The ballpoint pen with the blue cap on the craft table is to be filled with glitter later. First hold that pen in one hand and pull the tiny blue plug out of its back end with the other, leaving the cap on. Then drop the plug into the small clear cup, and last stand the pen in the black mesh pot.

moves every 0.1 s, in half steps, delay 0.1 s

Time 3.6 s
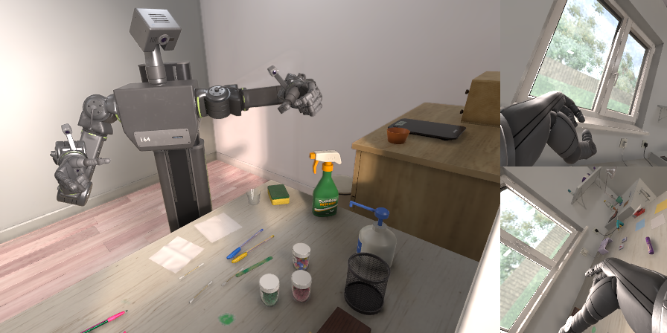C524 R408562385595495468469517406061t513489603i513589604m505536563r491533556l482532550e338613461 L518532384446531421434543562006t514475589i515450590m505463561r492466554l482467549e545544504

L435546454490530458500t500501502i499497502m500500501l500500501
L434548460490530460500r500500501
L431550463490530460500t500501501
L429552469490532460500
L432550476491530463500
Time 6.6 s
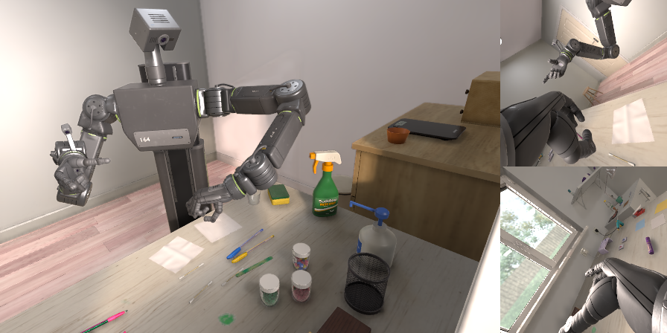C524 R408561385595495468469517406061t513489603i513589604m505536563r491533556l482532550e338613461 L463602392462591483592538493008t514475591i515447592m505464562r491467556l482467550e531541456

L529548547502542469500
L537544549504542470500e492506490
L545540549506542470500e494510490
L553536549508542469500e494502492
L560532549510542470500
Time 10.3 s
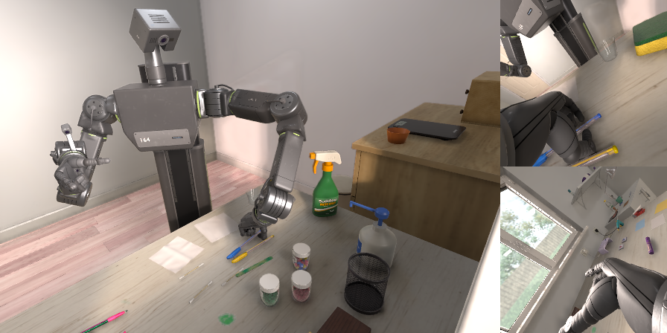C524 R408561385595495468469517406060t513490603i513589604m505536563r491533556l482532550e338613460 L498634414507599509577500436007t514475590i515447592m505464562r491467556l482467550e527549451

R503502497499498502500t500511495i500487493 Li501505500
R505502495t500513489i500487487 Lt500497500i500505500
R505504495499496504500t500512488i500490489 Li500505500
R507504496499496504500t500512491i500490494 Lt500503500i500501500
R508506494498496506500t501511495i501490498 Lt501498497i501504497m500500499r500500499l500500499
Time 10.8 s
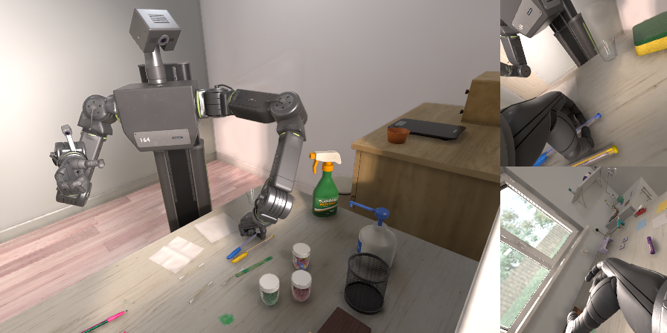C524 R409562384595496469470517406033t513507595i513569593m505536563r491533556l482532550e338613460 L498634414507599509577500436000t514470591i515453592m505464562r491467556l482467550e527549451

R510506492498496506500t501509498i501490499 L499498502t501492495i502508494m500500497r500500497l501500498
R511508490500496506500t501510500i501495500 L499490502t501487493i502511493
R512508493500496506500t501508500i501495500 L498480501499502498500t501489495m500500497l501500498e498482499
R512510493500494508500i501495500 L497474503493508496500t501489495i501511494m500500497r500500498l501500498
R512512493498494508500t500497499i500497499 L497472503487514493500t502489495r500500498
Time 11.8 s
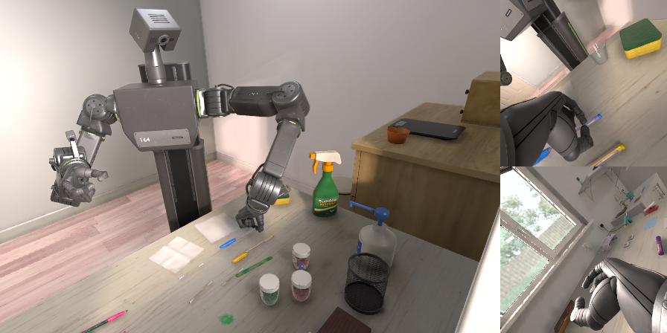C524 R414567380597505476476513404008t514523590i515553591m505536561r492533555l482533550e337610455 L498629415515599494565486425000t514469589i517455592m505464555r492467550l482467545e529541454

R512516501500494508500 L493478511471540486500
R511516505498494508500 L495478511472540489500i501512492m500499499r500499499l500499499e521496532
R509516504498494508500 L495480511471540491500e522502535
R509518506500494508500 L495478511471540491500
R509518506500494508500 L495478511471542492500
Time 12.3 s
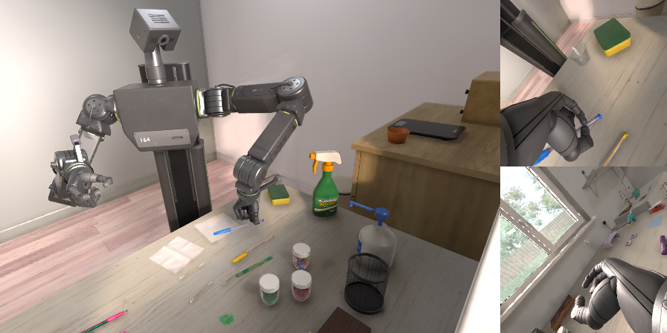C524 R417571380597511480479511403007t515525590i515554592m505536562r491533555l482533550e336609454 L497624416517593467538463415000t514469589i517455592m505463553r492465548l482466543e534539462

R508516508500494508500 L494478509473542493500r500499499l500499499
R506516508498494508500 L494476509475544493500
R508516508497494510500 L493476511475544493500
R509516506497494510500 L493476511474544495500e520514542
R511514507500494508500 L494476509476544496500e521518545
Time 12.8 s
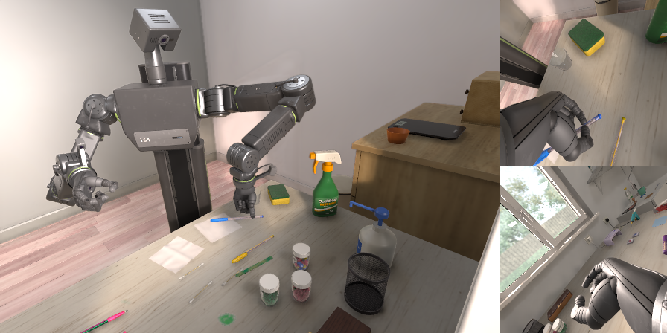C524 R419574381597516484482510402007t515525590i515554592m505536562r491533555l482533550e335608454 L496620417509585448513447416000t514469589i517455592m505463553r492464547l481465542e537539468

R511514507500494508500 L494476507478544496500
R511516505500494508500 L494476507479546494500
R511516505498494508500 L493474504479546494500
R512514503498494508500 L491474504481548495500
R511514505498494508500 L491474502480548497500
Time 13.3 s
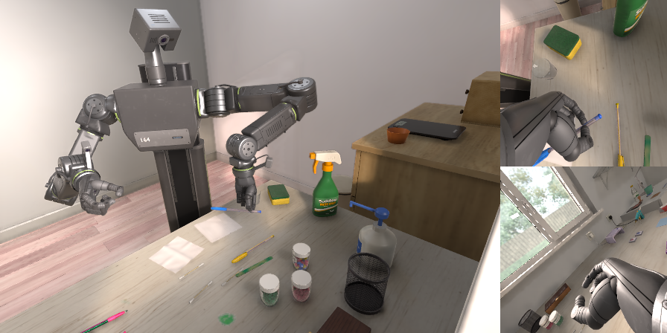C524 R422578382597522488486508401007t515525590i515554592m505536562r491533555l482533550e334607453 L494614418491574434483433427000t514469589i517455592m505463553r492464547l481465542e542542478

R514512504500494508500 L490472499482548497500
R514512504499494510500 L488472497483548495500
R514512504499494510500 L487474493485548494500
R514514504498494508500 L487476488485548494500
R514514504498494508500 L486478482485548494500
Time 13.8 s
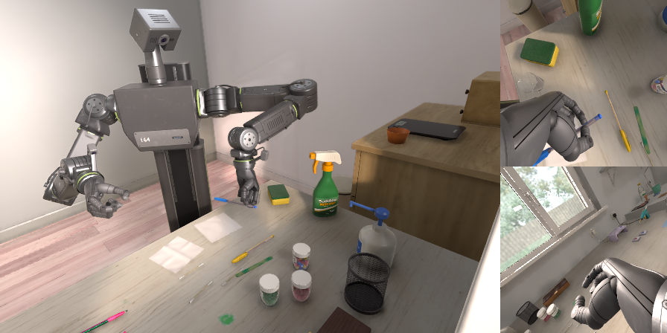C524 R425581383596529492490507401007t515525590i515554592m505536562r491533555l482533550e335606451 L491609417470567432459427446000t514469589i517455592m505463553r492464547l481465542e543544485

R514512504498494508500 L487478480487548493500
R514512504498494508500 L486482476488548491500
R514512502498494508500 L484484473488548491500
R514512502497494510500 L485488469486548490500
R516510502497494510500 L483490469487548488500e498504485
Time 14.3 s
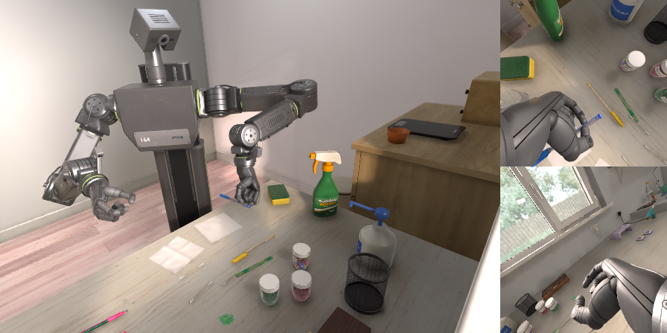C524 R428584383594533495493505400007t515525590i515554592m505536562r491533555l482533550e336605450 L488605413453564439442425467000t514469589i517455592m505463553r492464547l481465542e543544485

R515510504499494510500 L484494467487548488500
R515510504498494508500 L482496464489548487500t503489495i502512491
R515512504498494508500 L482498464488548484500
R515512504498494508500 L481500462488546484500
R515512504498496508500 L481500462486546484500
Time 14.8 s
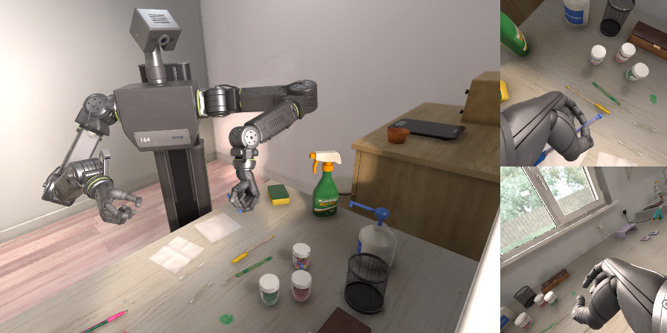C524 R431587383592539499497504400007t515525590i515554592m505536562r491533555l482533550e337604448 L485604406439564452429429495000t515469590i516455591m505463553r492464547l481465542e542544480

R517510505498496508500e507490487 L479502461486546482500
R517510505498494508500e507490487 L479502461484546481500
R517510505497494510500e508490486 L475504460484544481500
R517512505497494510500 L473504460482542481500
R517512506497494510500 L471504461481542478500
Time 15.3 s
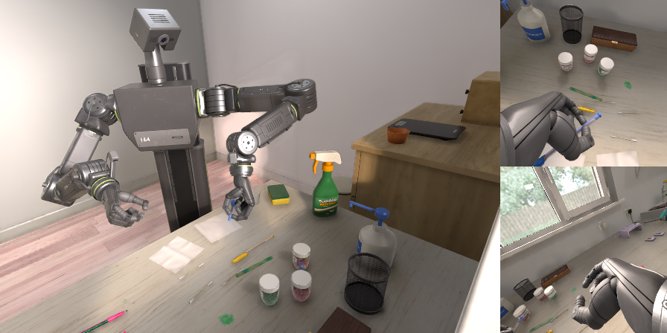C524 R435590384589545502501502400007t515525590i515554592m505536562r491533555l482533550e339603445 L480606397434568468425441529000t516469590i516455591m505463553r492464547l481465542e539542472

R517510506496494507500 L468504463479542478500
R517510506496496507500 L466504464478542480500
R517510506496496507500 L461504467476540479500
R517510506498496508500 L456504470476540479500
R517510506498496506500 L451500475474540481500e480496464
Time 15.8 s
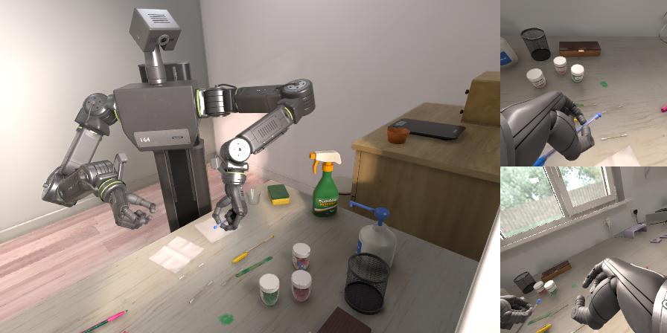C524 R438592385587550504504500400007t515525590i515554592m505536562r491533555l482533550e341603444 L474607391436573476429456555000t516469590i516455591m505463553r492464547l481465542e536541465

R515508506497496505500 L447498480474540481500e479496463
R511506507 L445494490472538482500
R509506506497496503500 L445492498471536484500
R507504506 L458492502478526488500
L475494502
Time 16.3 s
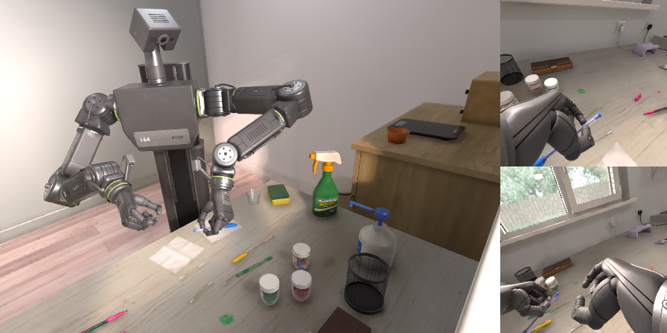C524 R442594386585553506507499400007t515525590i515554592m505536562r491533555l482533550e343602443 L463607387440577479445479581000t516469590i516455591m505463553r492464547l481465542e532542458

L489496501
hold
hold
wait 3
R497496503
hold
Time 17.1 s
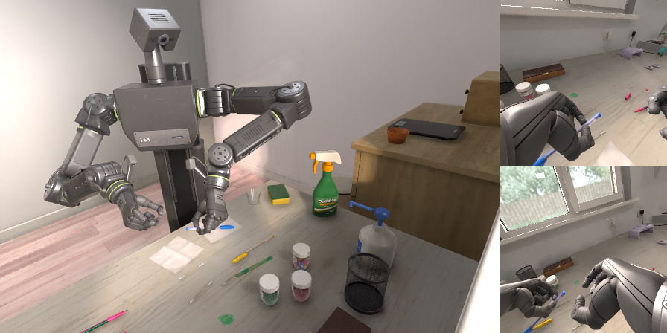C524 R442595386584553506508499400007t515525590i515554592m505536562r491533555l482533550e343602443 L461606387440577479448483584000t516469590i516455591m505463553r492464547l481465542e532542458

hold
hold
hold
R501502502 L480492507489512495500
R503502503499500502500 L461486515479522493500t500489494
R505504505 L449482520471530491500
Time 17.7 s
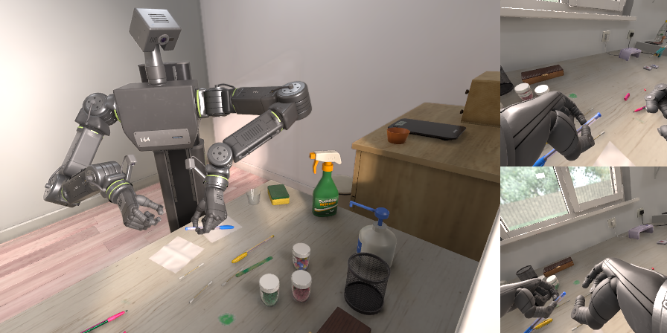C524 R442595386584554506508499400007t515525590i515554592m505536562r491533555l482533550e344602443 L459605388441577478452488587000t516469590i516455591m505463553r492464547l481465542e532542458

L450480524471530491500e500528500
L464484520479522493500
L480490511
hold
R499498502
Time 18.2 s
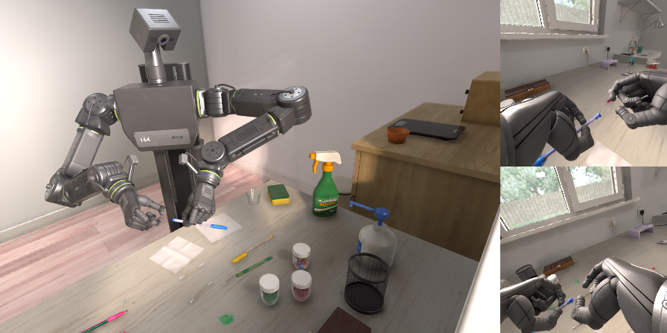C524 R443595387584554506508499400007t515525590i515554592m505536562r491533555l482533550e344603443 L453603390441577476464501593000t515469590i516455591m505463553r492464547l481465542e532546458

hold
hold
R508504502503496497500
R515510504508490494500
R523512506508490494500
R523512508
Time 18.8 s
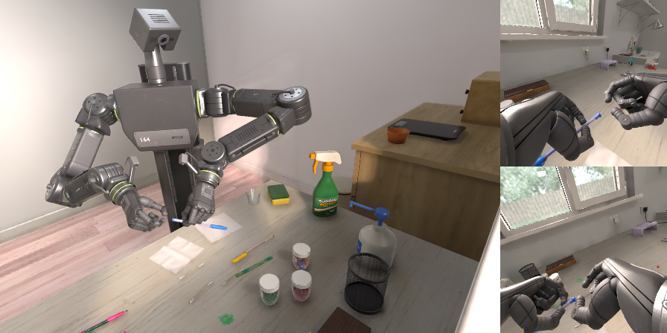C524 R445596387585552511512501401007t515525590i515554592m505536562r491533555l482533550e345603442 L453603390441577476464501593000t515469590i516455591m505463553r492464547l481465542e532546458

R518510509
R514510510
hold
hold
hold
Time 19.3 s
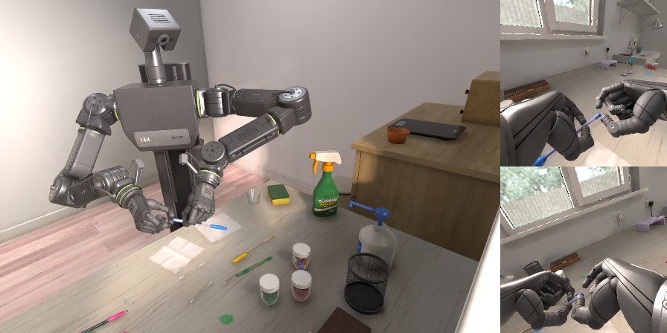C524 R448598388585551512513502401007t515525590i515554592m505536562r491533555l482533550e347604442 L453603391441577476464501593000t515469590i516455591m505463553r492464547l481465542e532546458

hold
R499498502
hold
hold
R498500501
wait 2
R497500503
Rt500502500i500497500
Rt499504500i500495500
Ri500494500
Rt500503500i501494500
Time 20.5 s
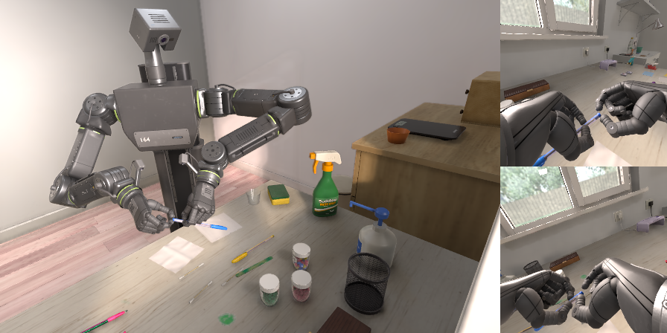C524 R448598388585551512513502401002t514528591i515549592m505536562r491533555l482533550e347604443 L453603390441577476464501593000t515469590i516455591m505463553r492464547l481465542e532546458

Ri501494499
Rt501502500i501494499
Rt500503500
Rt501504498i501495497l500500499
Rt502513491i503487490m500500498r500501498l500500498 L498498501
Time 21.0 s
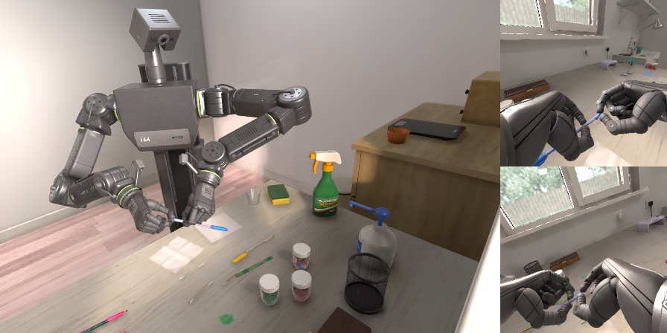C524 R448598388585551512513502401000t514530591i516545593m505536562r491533555l482533550e347604443 L453603391441577476464501593000t515469590i516455591m505463553r492464547l481465542e532546458

Rt503521485i504481483m500500497r500500497
Rt503523483i505479481l501500498
Rt504524482i506478480m500500497r500500498l501501498
Rt504522484i505479482r500500498
Rt503518488i504482486m500500497r500500498l500500498
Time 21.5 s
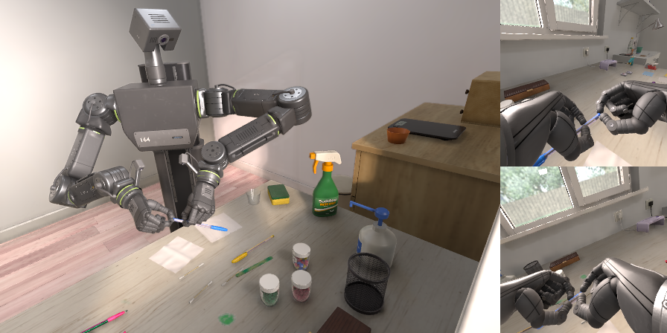C524 R448598388585551512513502401000t514530591i516545593m505536558r492534551l482534547e347604443 L453603390441577476464501593000t515469590i516455591m505463553r492464547l481465542e532546458

Rt502514492i503486490r500500498l500500498
Rt502512493i503487491m500500497r500500498
Rr500501498l500501498
R498498501m500500498r500501498
hold
R496496499m500501498r500501499l500501499
R494496498
Lt500490495i503512491
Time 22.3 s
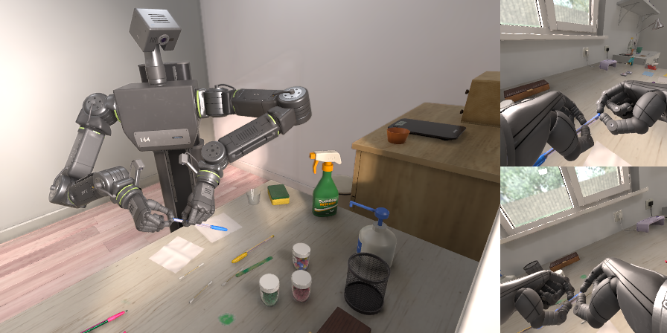C524 R448598388585551512513502401000t514530591i516545593m505537554r492535548l482535544e347604443 L453603390441577476464501593000t515469590i516455591m505463553r492464547l481465542e532546458

hold
Ri503488491r500501499
Rt502515491i504486489
Rt502517490i504484487
Rt503519488i505482485
Rt503521486i505480483
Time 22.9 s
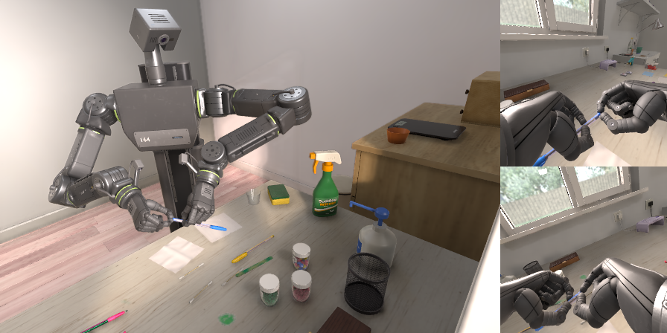C524 R448598388585551512513502401000t514530591i516545593m505537553r492536547l482535543e347604443 L452603390441577476464501593000t515469590i516455591m505463553r492464547l481465542e532546458

Rt504523483i506479480
Rt504524482i506478478
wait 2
R496496501
R494496500
hold
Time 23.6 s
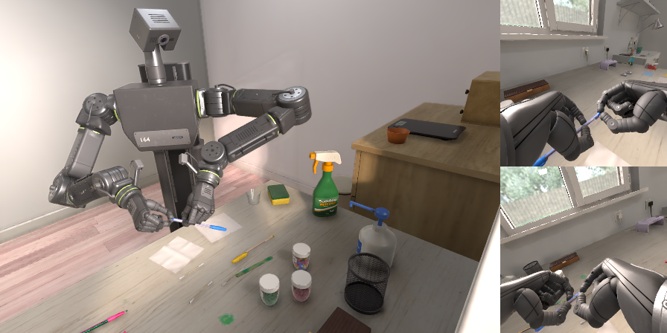C524 R448598388585551512513502401000t515530591i516545593m505537553r492536547l482535543e347604443 L452603390441577476464501593000t515469590i516455591m505463553r492464547l481465542e532546458

hold
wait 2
R496496499
hold
hold
R494494500
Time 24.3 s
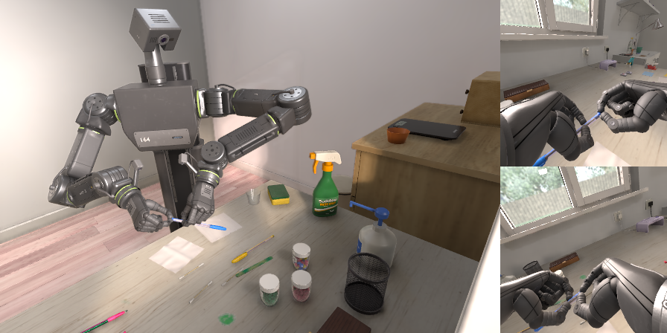C524 R447598388585551512513502401000t515530591i516545593m505537553r492536547l482535543e347603443 L452603390441577476464501593000t515469590i516455591m505463553r492464547l481465542e532546458

R492494500
hold
hold
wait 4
R494494498
hold
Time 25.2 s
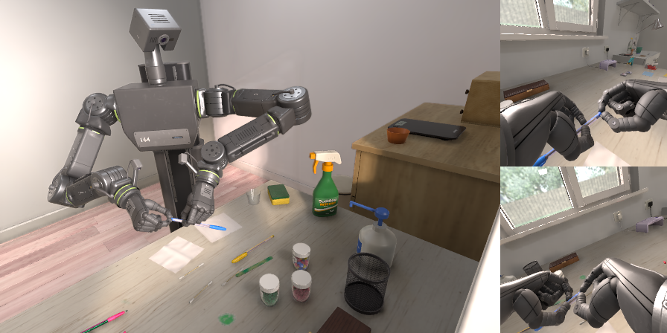C524 R447598388585551512513502401000t515530591i516545593m505537553r492536547l482535543e346603443 L452603390441577476464501593000t515469590i516455591m505463553r492464547l481465542e532546458

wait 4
R498498501
R499498502
R501500502
R501500504
R501500504
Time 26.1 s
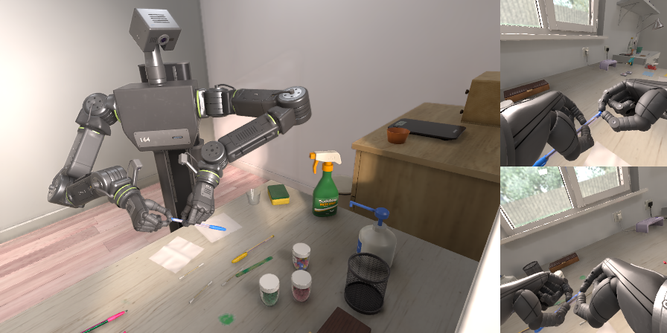C524 R447598388585551512513502401000t515530591i516545593m505537553r492536547l482535543e346603442 L453603390441577476464501593000t515469590i516455591m505463553r492464547l481465542e532546458

Rt503522484i506479479
Rt502517489i504482484m500501499l500500499
Rt501513492i503485488r499501499
Rt501511494i503487490
hold
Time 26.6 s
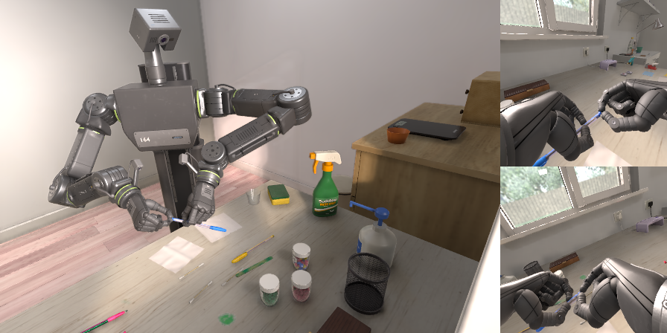C524 R447598388585551512513502401000t514530591i516545593m505538552r491536546l481535542e347603443 L453603390441577476464501593000t515469590i516455591m505463553r492464547l481465542e532546458

hold
Rt501509496i502490493
Rt501503499i501496498
Rt500499500i500501500
Ri500502500
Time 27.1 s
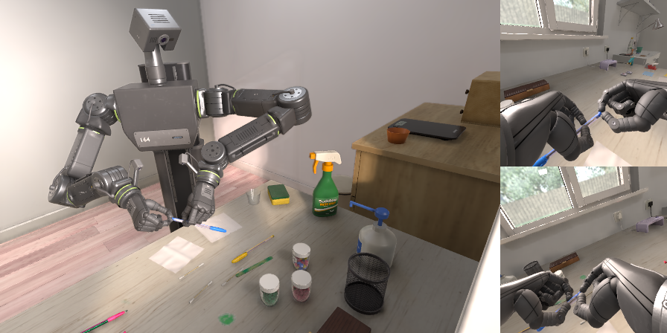C524 R447598388585551512513502401000t514530591i516544593m505538552r491537546l481535542e347603443 L453603390441577476464501593000t515469590i516455591m505463553r492464547l481465542e532546458

Rt500497500i500503500
Rt500496500i499506500m500499502r500500501l500500501
Rt500494500i499508499m500498506r501497503l501498503
Rt500497500m500499507r500499504l500499504
Rm500499506r500498506l501498505
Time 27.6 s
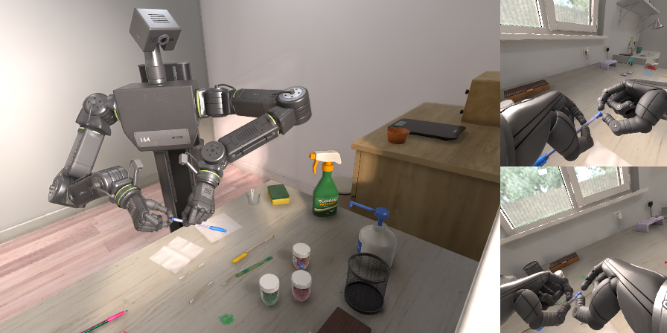C524 R447598388585551512513502401005t514526591i515550593m505537554r491536547l481535543e347604443 L453603390441577476464501593000t515469590i516455591m505463553r492464547l481465542e532546458

Rm500500505
Rr500500503l500500502
Rr500500502l500500501
Rm500500501r500500502l500500501
hold
Rl501500501
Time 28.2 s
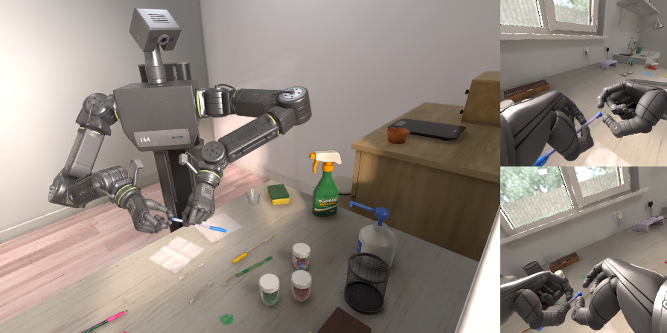C524 R447598388585551512513502401008t514524591i515554592m505536562r491534555l482533549e347604443 L453603390441577476464501593000t515469590i516455591m505463553r492464547l481465542e532546458

Rr500500501
hold
Lt499490495i503513490
hold
R499498502495498503500
R499498502485498511500
R499496502473498518500
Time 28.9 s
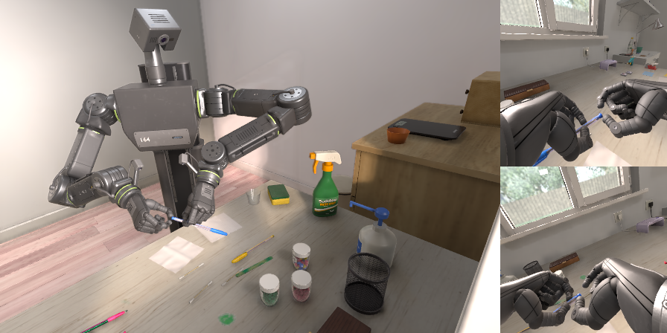C524 R447598388585552512513501401008t514524591i515554592m505536562r491534556l482533550e347603443 L453603390441577476464501593000t513469590i516455591m505463553r492464547l481465542e532546458

R499496502463498521500
R499496504461496523500
R501496504459496524500
R501496504459496524500
R501496504458496526500e499490489
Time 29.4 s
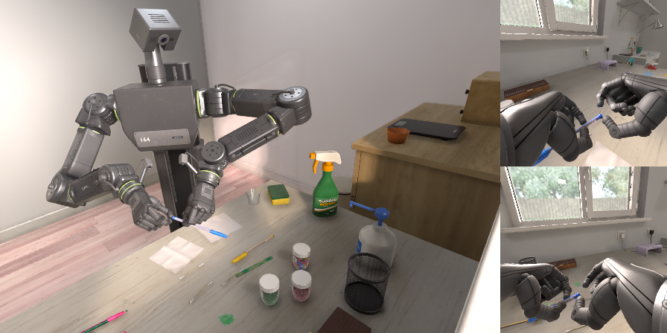C524 R447598388574567497517476404008t514524591i515554592m505536562r491534556l482533550e346602441 L453603390441577476464501593000t513469590i516455591m505463553r492464547l481465542e532546458

R501496504459496524500
R501496504459498524500
R501498504459498524500
R501498504458496526500 Lt502490496
R501498504458496526500
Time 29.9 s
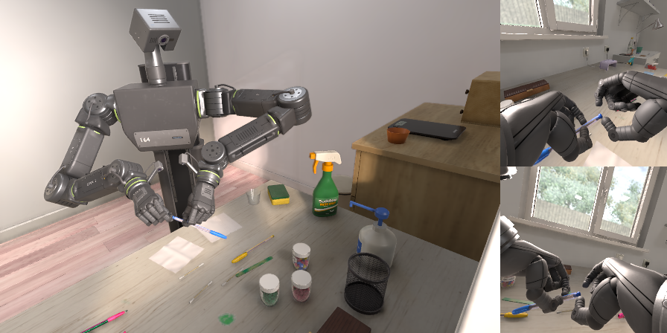C524 R447598387561576477526454415008t514524591i515554592m505536562r491534556l482533550e347601440 L453603390441577476464501593000t513469590i516455592m505463553r492464547l481465542e532546458

R501498504459496524500
R501498504459496524500
R501496504459496524500e500492494
R501498504459496524500
R501498504459498524500
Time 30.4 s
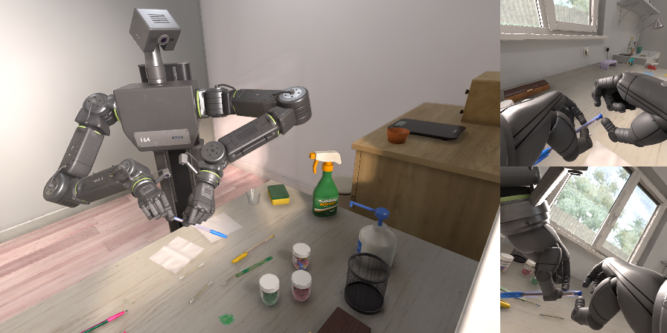C524 R447598387548576456538437432008t514524591i515554592m505536562r491534556l482533550e347600439 L453603390441577476464501593000t513469590i516455591m505463553r492464547l481465542e532546458

R501500504459498524500
R500498506458496526500
R501498504458496526500
R501500504458496526500
R499500504460498525500e497494495
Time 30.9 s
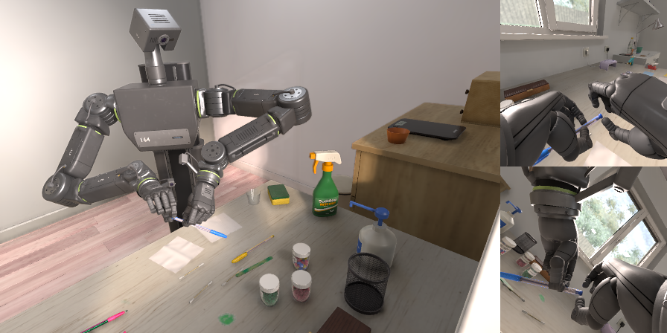C524 R448597387535568436552429453008t514524591i515554592m505536562r491534556l482533550e347600439 L453603390441577476464501593000t513469590i516455591m505463553r492464547l481465542e532546458

R499500504461498523500
R499500504468498519500
Lt503490496
hold
hold
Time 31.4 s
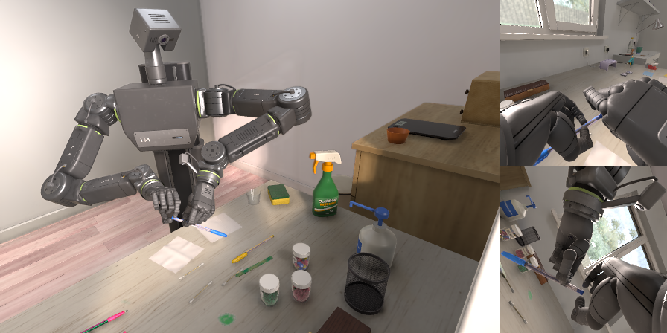C524 R447597387529559424561428467008t514524591i515554592m505536562r491534556l482533550e346600439 L453603390441577476464501593000t514469590i516455591m505463553r492464547l481465542e532546458

hold
hold
R499498504495506503500
R500500506488512505500
R502500509483516508500
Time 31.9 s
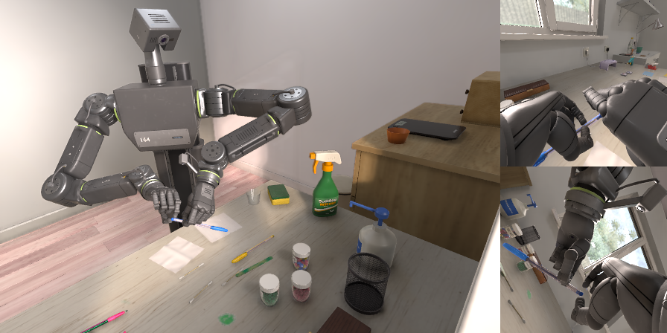C524 R447597387526557422561428467008t514524591i515554592m505536562r491534556l482533550e347600439 L453603390441577476464501593000t514469590i516455591m505463553r492464547l481465542e532546458

R500500508483516508500
R500500508488512507500
hold
hold
R498498501498502499500
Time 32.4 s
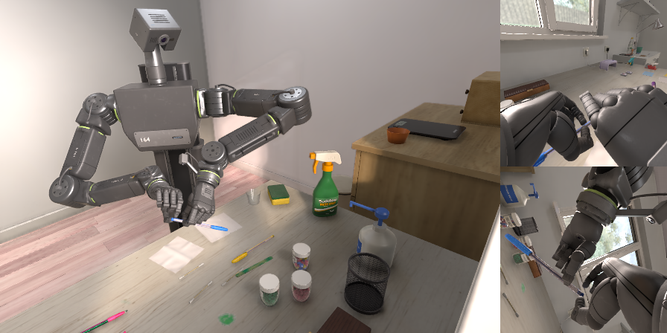C524 R448598388518552416562428468008t514524591i515554592m505536562r491534556l482533550e351603441 L453603390441577476464501593000t514469590i516455591m505463553r492464547l481465542e532546458

hold
hold
hold
R498500499505496495500
R497500497510492492500
R495500495513488489500
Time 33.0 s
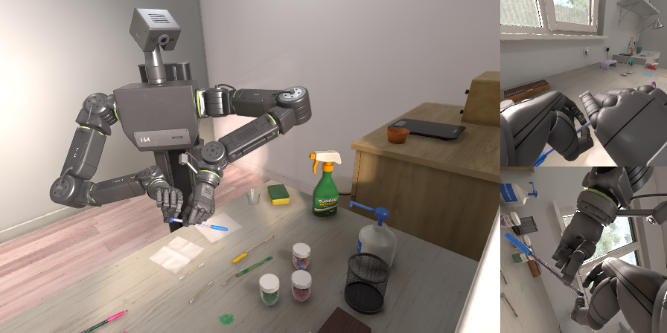C524 R448598388519553417561428468008t514524591i515554592m505536562r491534556l482533550e350603441 L453603390441577476464501593000t514469590i516455591m505463553r492464547l481465542e532546458

R493500496513488489500
R495500497509490490500
hold
hold
hold
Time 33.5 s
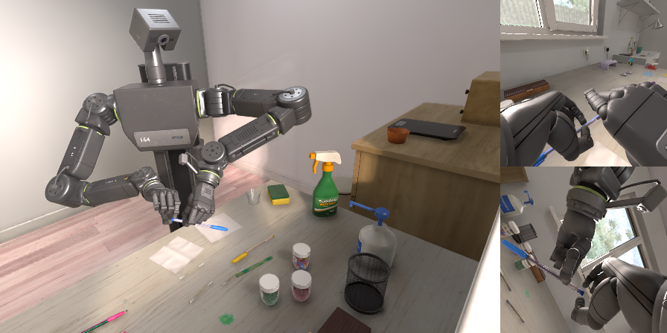C524 R447598387527556422558426467008t514524591i515554592m505536562r491534556l482533550e347602441 L453603390441577476464501593000t514469590i516455591m505463553r492464547l481465542e532546458

R498498501500500500500
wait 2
Rt500503500i500497500
R499500504t500505500i500495500
Ri500495500
Ri500494500
Ri501494500
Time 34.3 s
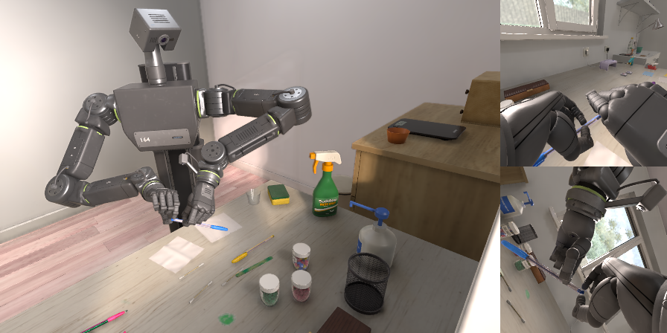C524 R447598387527557422559426467002t514529591i515550592m505536562r491534556l482533550e347602441 L453603390441577476464501593000t514469590i516455591m505463553r492464547l481465542e532546458

Rt500502499i501494499
Rt500499499i500499499
Rt502509495i502492494m500500499r500500499l500500499
Rt503517489i504484488m500500497r500500497l500500498
Rt503522485i504480483
